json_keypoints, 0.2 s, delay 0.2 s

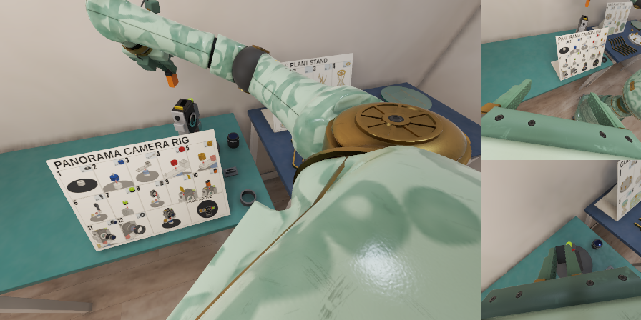R 602 -402 363, 25 -60 -76, -92 -38 -1, 17. L 489 311 411, 23 -72 -65, -96 -29 -2, 110. Base. Head -54 50. Camera 92 -62 621, 37 -52 -77, -81 -58 0
{"right": {"points": [571.2, -330.4, 453.7, 618.7, -395.1, 362.7, 584.5, -409.3, 362.4]}, "left": {"points": [461.0, 397.8, 488.9, 426.6, 292.3, 409.5, 551.2, 329.5, 412.7]}, "base": [0.0, 0.0, 0.000], "head": [-0.949, 0.881]}

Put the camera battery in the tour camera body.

{"right": {"points": [573.6, -329.0, 446.3, 614.5, -397.0, 355.7, 596.0, -404.8, 355.5]}, "left": {"points": [462.1, 398.1, 488.4, 427.6, 292.6, 409.0, 552.2, 329.7, 412.0]}, "base": [-0.2, 0.0, 0.000]}
